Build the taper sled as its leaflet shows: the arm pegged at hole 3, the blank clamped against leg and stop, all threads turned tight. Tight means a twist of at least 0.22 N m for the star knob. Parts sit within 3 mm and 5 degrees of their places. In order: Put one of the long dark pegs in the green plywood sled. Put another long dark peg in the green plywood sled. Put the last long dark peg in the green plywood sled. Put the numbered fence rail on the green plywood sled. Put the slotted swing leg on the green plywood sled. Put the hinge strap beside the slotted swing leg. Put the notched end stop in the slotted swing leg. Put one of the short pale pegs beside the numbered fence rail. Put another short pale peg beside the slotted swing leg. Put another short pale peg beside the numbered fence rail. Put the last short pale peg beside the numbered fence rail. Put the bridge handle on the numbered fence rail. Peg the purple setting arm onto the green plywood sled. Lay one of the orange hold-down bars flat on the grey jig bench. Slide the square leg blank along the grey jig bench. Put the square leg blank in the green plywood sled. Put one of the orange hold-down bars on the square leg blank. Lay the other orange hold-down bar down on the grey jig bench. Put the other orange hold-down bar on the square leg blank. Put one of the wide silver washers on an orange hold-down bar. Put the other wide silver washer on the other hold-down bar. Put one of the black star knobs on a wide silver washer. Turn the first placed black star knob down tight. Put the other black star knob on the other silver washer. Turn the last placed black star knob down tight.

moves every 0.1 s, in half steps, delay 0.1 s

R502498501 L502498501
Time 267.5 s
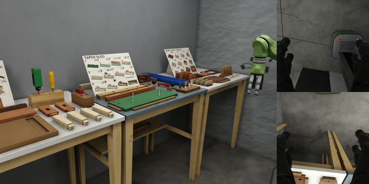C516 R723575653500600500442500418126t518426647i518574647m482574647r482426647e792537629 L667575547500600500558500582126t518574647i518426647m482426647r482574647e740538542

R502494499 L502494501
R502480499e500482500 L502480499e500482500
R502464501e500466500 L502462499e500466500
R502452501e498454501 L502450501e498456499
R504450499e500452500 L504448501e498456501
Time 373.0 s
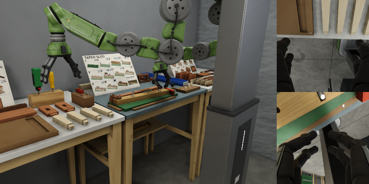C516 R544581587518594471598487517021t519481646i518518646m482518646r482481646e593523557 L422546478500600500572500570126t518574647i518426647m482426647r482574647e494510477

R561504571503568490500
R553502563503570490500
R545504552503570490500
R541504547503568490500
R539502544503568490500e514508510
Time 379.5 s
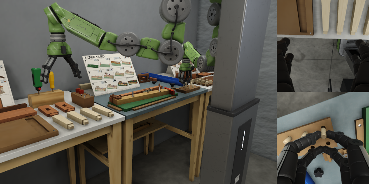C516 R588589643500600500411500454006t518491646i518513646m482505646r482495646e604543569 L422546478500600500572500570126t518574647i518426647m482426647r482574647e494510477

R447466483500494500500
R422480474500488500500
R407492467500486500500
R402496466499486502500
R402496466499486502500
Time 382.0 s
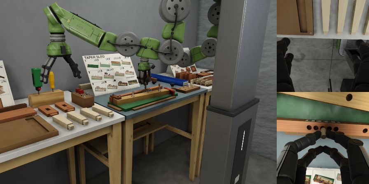C516 R513585618500600500434500425006t518491646i518513646m482505646r482495646e574536572 L422546478500600500572500570126t518574647i518426647m482426647r482574647e494510477

R504510501498500499500
R502510501
R502510501
R502510499
R502508499
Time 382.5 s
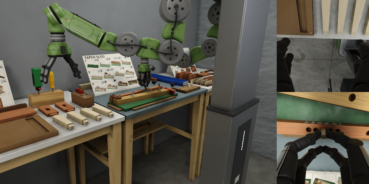C516 R513588618500600499434500425006t518491646i518513646m482505646r482495646e574537572 L422546478500600500572500570126t518574647i518426647m482426647r482574647e494510477

R502508499
R502510501
R502510501
R502508499
hold
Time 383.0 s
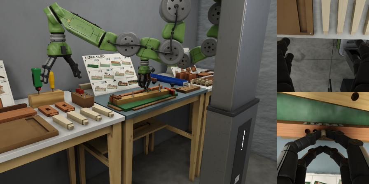C516 R513590618500600500434500425006t519491646i518513646m482505646r482495646e574538572 L422546478500600500572500570126t518574647i518426647m482426647r482574647e494510477

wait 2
Rt500508497i500488495m500488494r500512494
R502502499t500501500i500499500m500499500r500501500
Rt500499500i500501500m500501500r500499500
Rt500499500i500501500m500501500r500499500
R504500501t500498499i500502499m500502499r500498499
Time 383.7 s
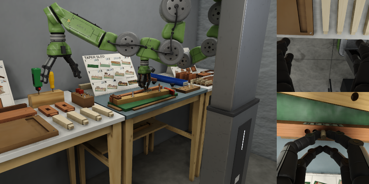C516 R513591618500600500434500425008t519490647i518513646m482506647r482494647e574538572 L422546478500600500572500570126t518574647i518426647m482426647r482574647e494510477

R504494501i500503500
R502480501t500492500i500509501m500511500r500489500
R504462499t500493500i500507500
R517450505500502500500t500495500i500504500
R534448512500504500500t500499500i500499500m500504500
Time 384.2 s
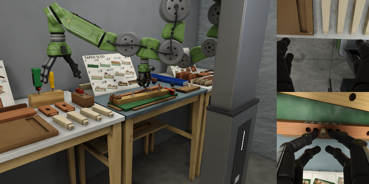C516 R513587618500600500434500425023t519482646i518521646m482515646r482485646e574537572 L422546478500600500572500570126t518574647i518426647m482426647r482574647e494510477

R564468524500508500500i500497500m500502500
R592490536500514500500r500499500
R604504542500514500500i500499500
R606508543499514498500
R607510541499516498500
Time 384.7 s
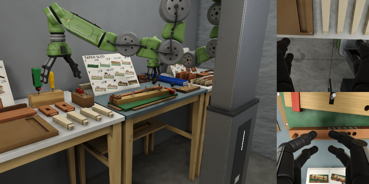C516 R528580624499600500428499430022t519481646i518519646m482519647r482481647e584537572 L422546478501600500572500570126t518574647i518426647m482426647r482574647e494510477

R605508540501516498500
R604508542501514498500
R606508543501514498500
R607508541501514498500
R605508540501516498500
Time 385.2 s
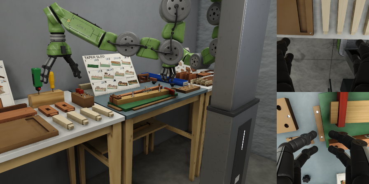C516 R556582635499600500419499441022t519481646i518519646m482519647r482481647e596539571 L422546478500600500572500570126t518574647i518426647m482426647r482574647e494510477

R605508540501516498500
R605508540501514498500
R603508540501514498500
R593508537501514498500
R568516525500510500500
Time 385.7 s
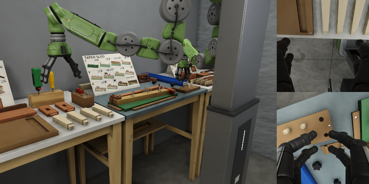C516 R585584647499600500412499453022t519481646i518519646m482519647r482481647e604540574 L422546478500600500572500570126t518574647i518426647m482426647r482574647e494510477

R537520515
R515514504502502499500
hold
hold
hold
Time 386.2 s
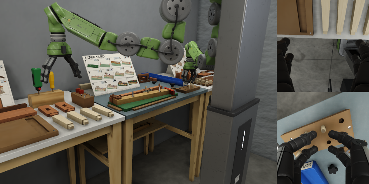C516 R597588652499600500409500458022t519481646i518519646m482519647r482481647e606541576 L422546478500600500572500570126t518574647i518426647m482426647r482574647e494510477

R502516499
R502532501
R500536500
R501528498
R501516498
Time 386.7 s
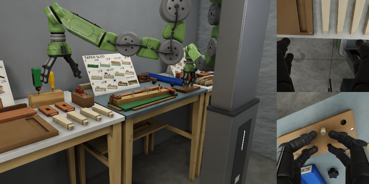C516 R597594652500600500409500458022t519481646i518519646m482519647r482481647e606543576 L422546478500600500572500570126t518574647i518426647m482426647r482574647e494510477

R502504499500500500500
hold
hold
Rt500502500i500498500m500497500r500503500
Rt500505500i500496500m500495500r500505500
Rm500495500r500505500
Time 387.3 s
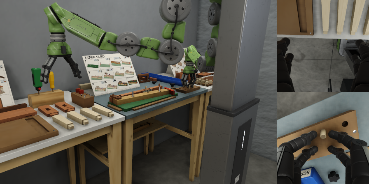C516 R597596652500600500409500458021t519482646i518519646m482518647r482481647e606544576 L422546478500600500572500570126t518574647i518426647m482426647r482574647e494510477

Rt500505500i500496500m500495500r500505500
Rt500505500i500496500m500495500r500505500
Ri500496500m500495500r500505500
Rt500505500i500496500m500495500r500505500
Rt500499500i500501500m500495500r500505500
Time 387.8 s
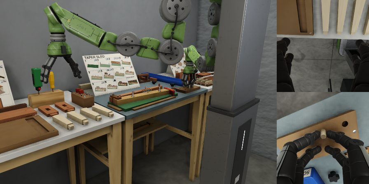C516 R597596652500600500409500458009t519489647i518514647m482510647r482490647e606544576 L422546478500600500572500570126t518574647i518426647m482426647r482574647e494510477

Rm500495500r500505500
Rt500505498i500493498m500495498r500505498
Rt500512495i500485494m500488493r500512493
Rt500516493i500478490m500481489r500519489
Rt500515493i500478489m500481489r500519489
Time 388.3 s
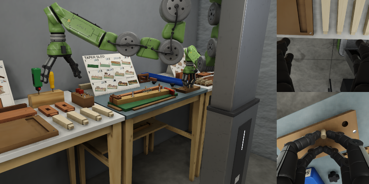C516 R597596652500600500409500458007t519490646i518513646m482506646r482494646e606544576 L422546478500600500572500570126t518574647i518426647m482426647r482574647e494510477

hold
Ri500478490m500482490
hold
hold
R501480498
R501460498
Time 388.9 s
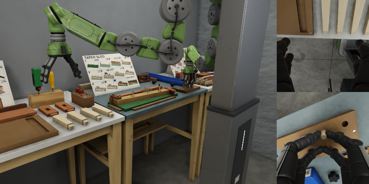C516 R597595652500600500409500458006t519491646i518512646m482505645r482495645e606544576 L422546478500600500572500570126t518574647i518426647m482426647r482574647e494510477

R502450501
R497450497500498500500
R476456481500494500500
R450468463498492499500
R429478449498488499500e481490472
